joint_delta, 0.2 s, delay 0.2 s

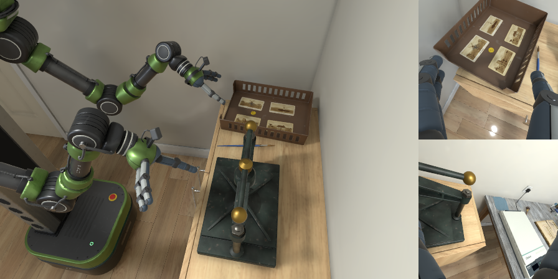R joints -10 41 109 1 -98 74, 753 -188 299, 81 -48 -34, -24 -80 55, 126, tips 0 -103 127, 12 102 129, -12 102 129. L joints 15 31 101 38 -83 87, 756 342 152, 73 24 -64, 31 -95 1, 126, tips 0 75 146, 12 -74 147, -12 -75 147. Torso joints 451. Camera 915 -475 848, -16 62 -77, 98 19 -5

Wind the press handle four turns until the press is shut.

done
